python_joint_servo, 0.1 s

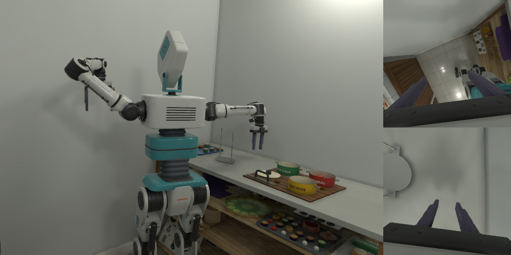R joints 72 104 -85 63 -80 81 -41, 204 -759 100, 0 0 -100, -2 -100 0, 52. L joints -1 126 26 110 133 -97 32, 330 341 362, 0 0 -100, 0 -100 0, 128. Torso joints 397. Base. Camera -1345 602 527, 88 -46 -15, -45 -89 6
right.servo_j([1.254, 1.822, -1.476, 1.100, -1.401, 1.419, -0.707])
right.gripper.move(0.052)
left.servo_j([-0.010, 2.206, 0.453, 1.924, 2.320, -1.685, 0.555])
left.gripper.move(0.128)
torso.move(0.397)
base.move(0.000, 0.000, 0.000)

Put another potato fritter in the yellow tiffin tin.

right.servo_j([1.254, 1.826, -1.477, 1.105, -1.401, 1.415, -0.706])
left.servo_j([-0.011, 2.208, 0.454, 1.924, 2.321, -1.686, 0.555])
base.move(0.023, 0.002, 0.113)
